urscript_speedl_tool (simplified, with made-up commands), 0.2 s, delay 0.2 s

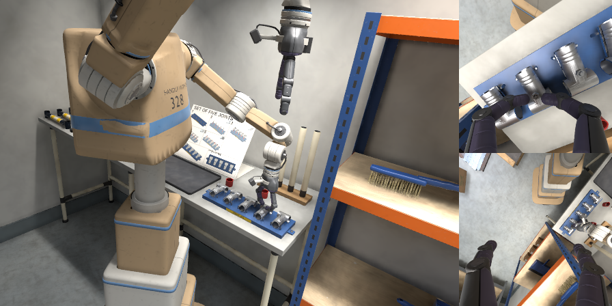R 129 129 634, 0 100 0, 8 0 100, 126, tips 0 -74 146, 0 74 147. L 202 620 954, 0 100 0, -44 0 90, 16, tips 0 17 130, 0 -16 131. Base. Camera 670, 4 39 92, 99 -10 0

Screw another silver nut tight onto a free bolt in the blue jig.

right: speedl(in_tool([0.000, 0.000, 0.000, 0.00, 0.00, 0.00]), a=5)
right: rq_move(0)
right: set_thumb([0.000, 0.000, 0.000])
right: set_index([0.000, 0.000, 0.000])
left: speedl(in_tool([0.001, -0.001, 0.007, 0.00, 0.01, -2.00]), a=5)
left: rq_move(222)
left: set_thumb([0.000, 0.000, 0.000])
left: set_index([0.000, 0.000, 0.000])
set_base([0.000, 0.000, 0.00])
